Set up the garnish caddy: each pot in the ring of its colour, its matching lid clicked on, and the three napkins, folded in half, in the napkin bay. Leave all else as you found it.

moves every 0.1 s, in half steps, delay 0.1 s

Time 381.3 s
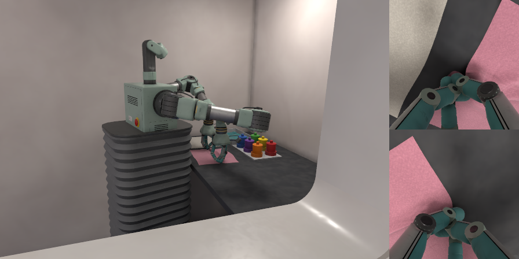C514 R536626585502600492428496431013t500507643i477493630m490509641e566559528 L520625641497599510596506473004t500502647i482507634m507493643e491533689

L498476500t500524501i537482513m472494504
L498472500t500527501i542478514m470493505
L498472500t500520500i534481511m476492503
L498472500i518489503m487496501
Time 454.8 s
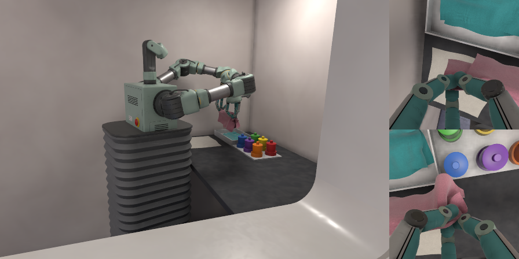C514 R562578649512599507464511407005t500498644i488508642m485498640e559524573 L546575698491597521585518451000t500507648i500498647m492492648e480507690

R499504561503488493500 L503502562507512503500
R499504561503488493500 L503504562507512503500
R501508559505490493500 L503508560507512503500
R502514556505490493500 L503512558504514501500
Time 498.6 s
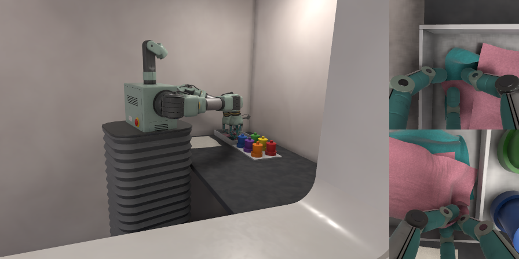C514 R570617672512599509480512403005t500499644i487508641m485497639e547550598 L566622726521591536576508436021t500519647i516490646m486490646e486547696

Lm495500502
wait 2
Lm494500502
L500500498
L502500498m493500503
L506500497500500498500
L506500497
L508500497499500496500
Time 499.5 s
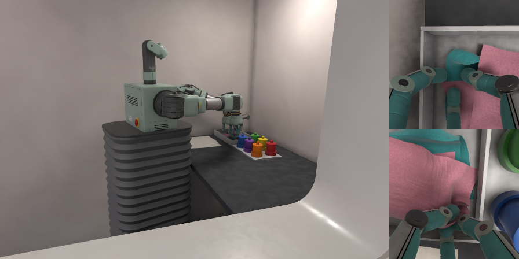C514 R570616672512599510480512403005t500499644i487508641m485497639e547550597 L566621727521591536576508436022t500519647i516490646m484490647e487547696

L508500497
L508500497501502496500
L508500497501502496500
L508500497m496502501
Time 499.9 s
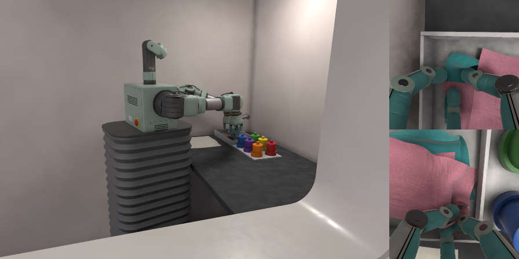C514 R570616672512599509480512403005t500499644i487508641m485497639e547550598 L568621727522591536576507435023t500519647i516490646m483489647e487548695

L508500497499500496500
L507500495499500496500m497503500
L507498495
L507500495501500496500m498503500
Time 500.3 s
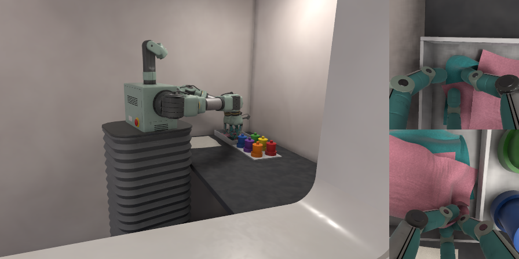C514 R570616672512599509480512403005t500499644i487508641m485497639e547550598 L569621727524590536576506435024t500519647i516490646m482489648e488548695

L507498495501502496500
L507498495m499502500
L506498497499502496500m499501500
L506498497499500496500
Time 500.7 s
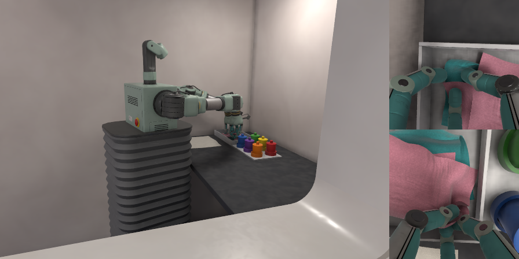C514 R570617672512599509480512403005t500499644i487508641m485497639e547550597 L571621727526590536576505435023t500519647i516490646m482492647e488548694

L506498499m499500500
L506498499501500496500m500500501
L508498497
L508496497501500496500
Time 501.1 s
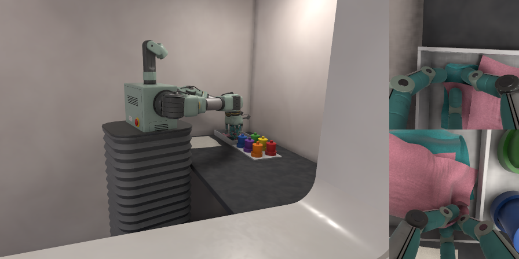C514 R570616672512599509480512403005t500499644i487508641m485497639e547550597 L573621727527589536576503435023t500519647i516490646m482492647e489549694

L506496497m500499500
L506496497501500496500
L506498497
L506496497
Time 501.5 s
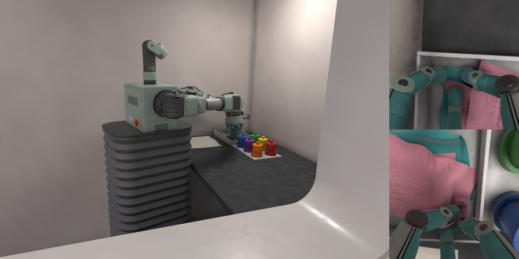C514 R570617672512599509480512403005t500499644i487508641m485497639e547550597 L574621727529589536576502435022t500519647i516490646m483491647e489550693

L501496496500502498500
L499496496m499499500
hold
hold
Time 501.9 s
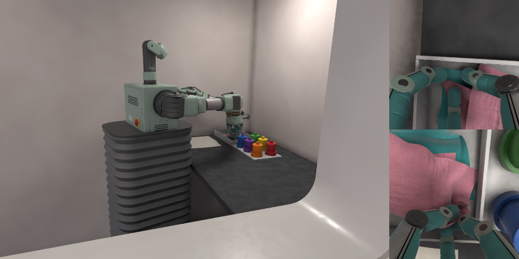C514 R570617672512599509480512403005t500499644i487508641m485497639e547550597 L575621727530588536575501434022t500519647i516490646m483491647e490550693

hold
L495494497
L495490497
L495484497m500500501
L497480494
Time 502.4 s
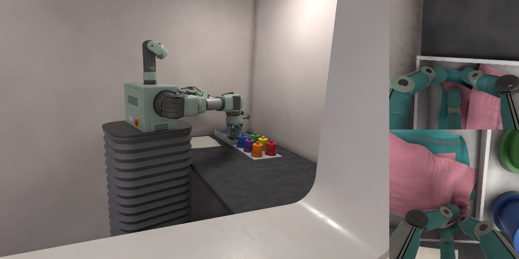C514 R570617672512599509480512403005t500499644i487508641m485497639e547550597 L575620727530588536575501434023t500519647i516490646m483490646e489550693

L497476494m501500500
L497472492
L496472488498500498500
L497474482496502499500
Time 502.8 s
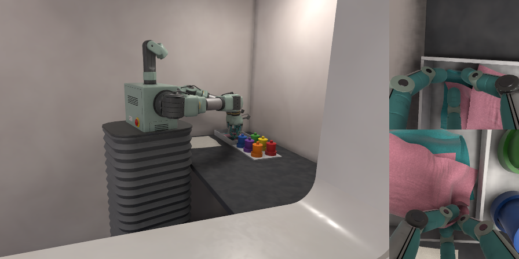C514 R570617672512599509480512403005t500499644i487508641m485497639e547550597 L575617727531588536575501434022t500519647i516490646m484490647e489548693

L499480478494502499500
L502484473493504497500
L504490471493504497500
L506492471493502497500
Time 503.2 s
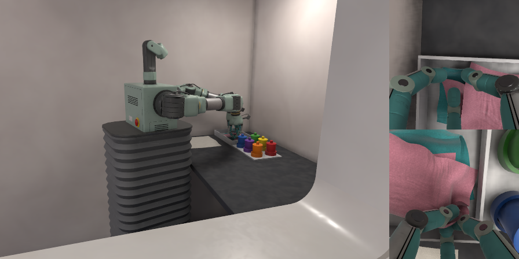C514 R570616672512599509480512403005t500499644i487508641m485497639e547550597 L576614724532589532574498433022t500519647i516490646m484490647e488546694

L506496471493502497500
L508496471493502497500
L508498471492502497500
L508500471
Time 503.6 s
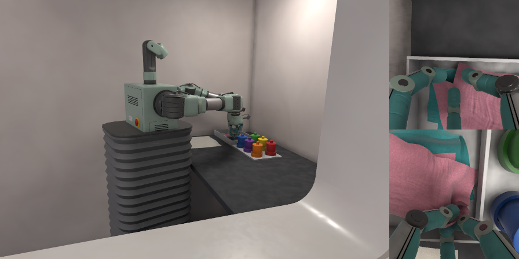C514 R570617672512599509480512403005t500499644i487508641m485497639e547550597 L577614720534590528573494432022t500519647i516490646m484490647e488546694

L506506475494502499500
L505510479496502499500
L502514486
L499514490498500498500
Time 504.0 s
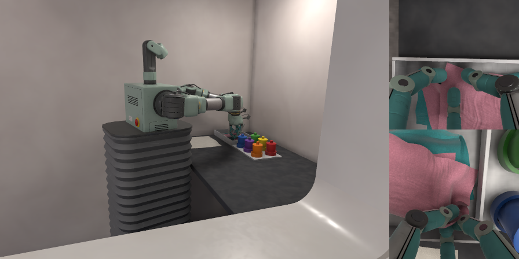C514 R570617672512599509480512403005t500499644i487508641m485497639e547550597 L579616716535590525572491432022t500519647i516490646m484490647e489547693

L497512494
L497508494
L497504496
hold
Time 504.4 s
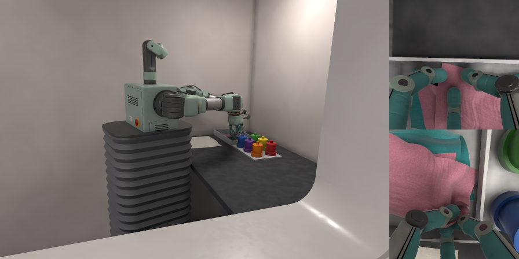C514 R570617672512599509480512403005t500499644i487508641m485497639e547550597 L579618716535590524572490432022t500519647i516490646m484490647e489548693

hold
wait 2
L495500497
L495504497
L497506496
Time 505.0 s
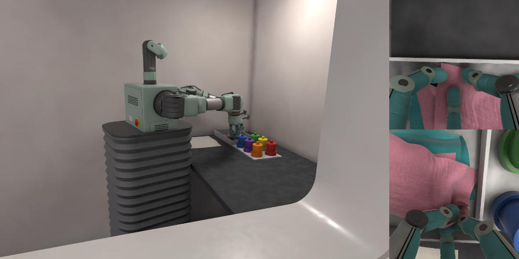C514 R570617672512599509480512403005t500499644i487508641m485497639e547550597 L579619716535590524572490432022t500519647i516490646m484490647e489549693

L497508496
L497508494
L497508494
L497506496
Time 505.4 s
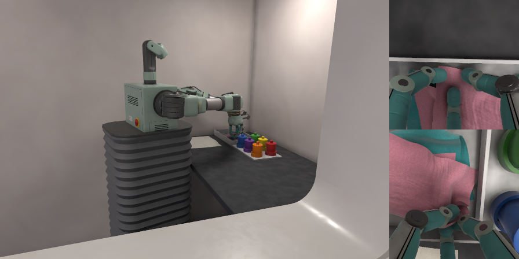C514 R570617672512599509480512403005t500499644i487508641m485497639e547550597 L579621715535590524572490432022t500519647i516490646m484490647e490550692

hold
L497502496
Lm498500501
hold
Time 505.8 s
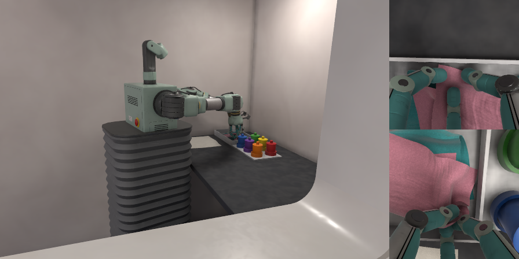C514 R570616672512599510480512403005t500499644i487508641m485497639e547550597 L579621715535590524572490432021t500519647i516490646m485491646e490551692

hold
Lm497500501
hold
Lm496499502
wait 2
L496500499m495499502
L492500501500500502500
L491500505503500504500
L489500508503500506500
L487500508503500506500m495497503
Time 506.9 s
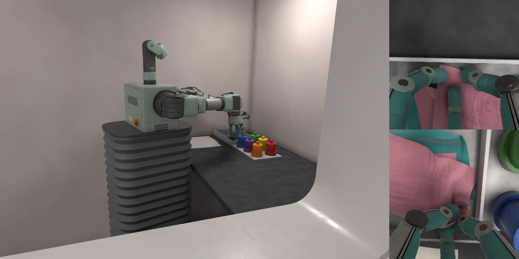C514 R570617672512599509480512403005t500499644i487508641m485497639e547550597 L579621716535591524572491432021t500519647i516490646m484493646e490551692

L485500508503500506500m495495503
L483500509
L483502511503500506500m495494503
L483502511503500506500m495494503
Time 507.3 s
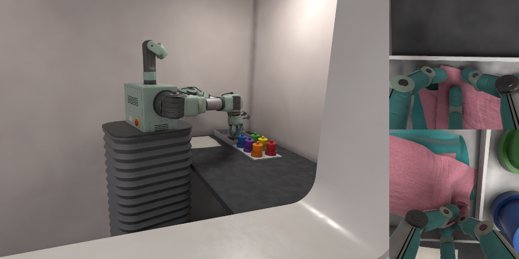C514 R570616672512599510480512403005t500499644i487508641m485497639e547550597 L578621717532591525572494431021t500519647i516490646m484493646e490551692

L485502510503500506500m495493503
L485500510503500506500
L485500510503500506500m495492503
L484502513
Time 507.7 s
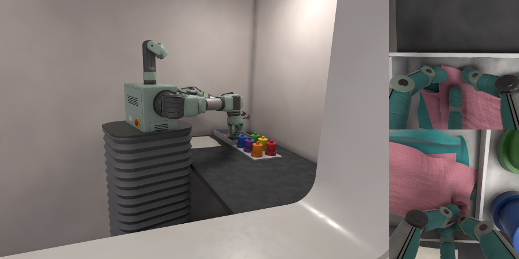C514 R570616672512599510480512403005t500499644i487508641m485497639e547550597 L576621719530592526572496431021t500519647i516490646m484493646e491550691

L484502513505500505500m495492502
L485502510
Lm494491503
L490500503
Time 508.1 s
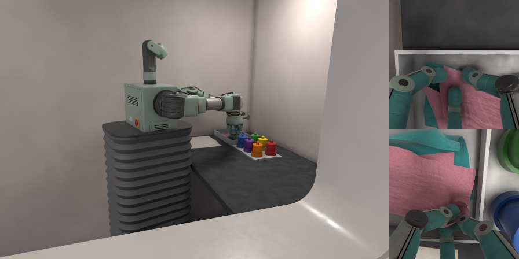C514 R570617672512599509480512403005t500499644i486507641m485496639e547550598 L575621721527592528572499431022t500519647i516490646m484492646e491550691

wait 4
Lm495491503
hold
hold
hold
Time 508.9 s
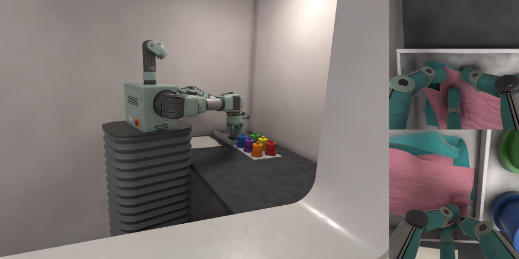C514 R570617672512599509480512403005t500499644i486507641m485496639e547550598 L574621721527592528572500431022t500519647i516490646m484490647e490550692

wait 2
Rt500514491i490482486m514502495 Lm494493503
Rt500501497i503489495m508505500
Rt500484501i523501503m498511505
Rt500478503i531506506m494514507
Rt500478503i534508507m492516508
Ri523506504m495510504
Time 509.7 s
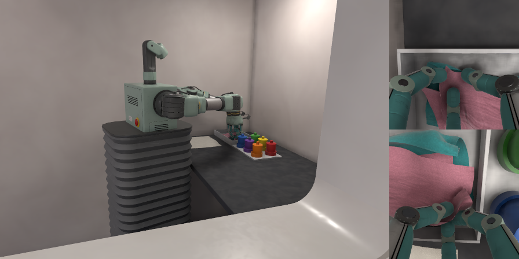C514 R570617672512599509479512403009t500486645i501507643m483503643e547550597 L574621721527592528572500431022t500519647i516490646m484489647e490550692

Rt500496500i510502501m499504501 Lm494495502
Rt500501500
Ri499499500 Lm493496502
hold
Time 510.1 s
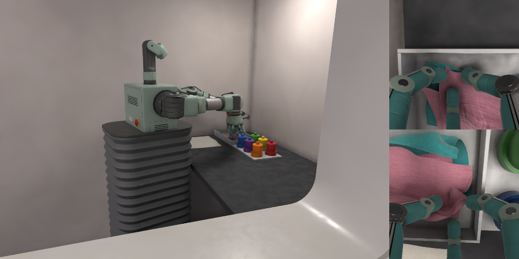C514 R570616672512599510480512403033t500475647i522512646m479512647e547550597 L574621722527592528573500431023t500519647i516490646m484489647e490550692

hold
Lm494496503
Lm494497503
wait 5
R497496496 Lm494497503
R497494496 L494498499
R495490497500500502500 L494494499
R495484497 L494488499
R493480495501502504500 L493482497m495498502
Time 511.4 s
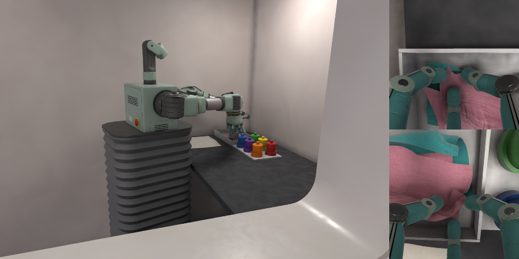C514 R570616672512599510480512403032t500476647i521512647m479512647e547550597 L574621722527592528572500431023t500519647i516490646m483490647e490550692

R491476493 L493476497
R489472494501500504500 L495472497m498499500
R491470493 L495470497m503502498
R495468495502500502500 L495468495m505502498
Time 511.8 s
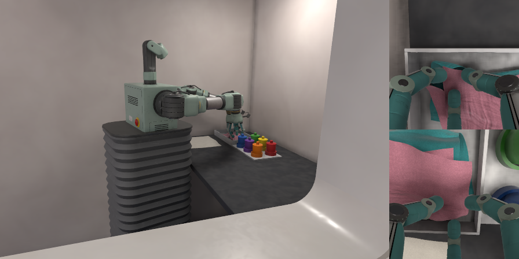C514 R569613672510599510479512403032t500476647i521512647m479512647e548548597 L574618722527592528573500431026t500519647i516490646m479488649e490548693

R499468496 L493468497500500502500m504502498
R501470496502500498500 L493468497
R504470497501500496500 L493470497
R506470497501500494500 L491470495500500502500
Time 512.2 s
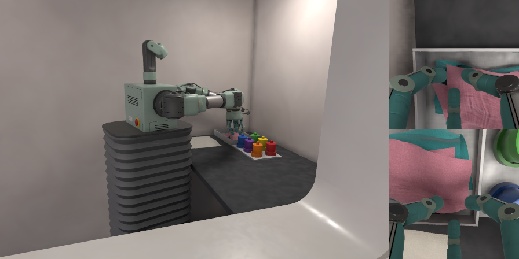C514 R569608672509599510479512403032t500476647i521512647m479512647e548545596 L574614722526592528573501431023t500519647i516490646m483490647e489545693

R510472499503500493500 L492468497501500504500
R512474498503500492500 L490470498
R514478500505500491500 L491470495499498504500
R518480501504500489500 L491470495499498504500
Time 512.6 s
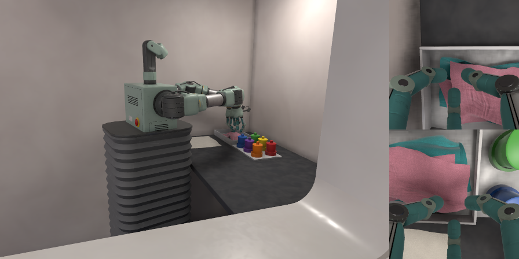C514 R570604672513598512479514403032t500476647i521512647m479512647e549542595 L573609722525593528573502431023t500519647i516490646m483490647e489542693

R521482503504500489500 L491470495
R523484503504502487500 L489470496501500504500
R521486503504502487500 L489470496501500504500
R519488503504500487500 L490470498501500504500
